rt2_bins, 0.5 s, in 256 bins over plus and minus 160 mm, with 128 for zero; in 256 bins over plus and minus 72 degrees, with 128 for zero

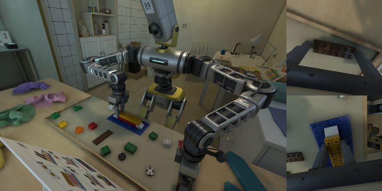R 354 -94 52, 0 0 -100, -100 0 0, 30. L 490 311 23, 0 0 -100, 99 14 0, 110. Base. Camera 802 302 493, -76 -43 -49, -51 86 5

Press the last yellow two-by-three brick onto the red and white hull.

0 128 128 129 128 128 128 150 128 128 127 128 128 128 93 128 128 128
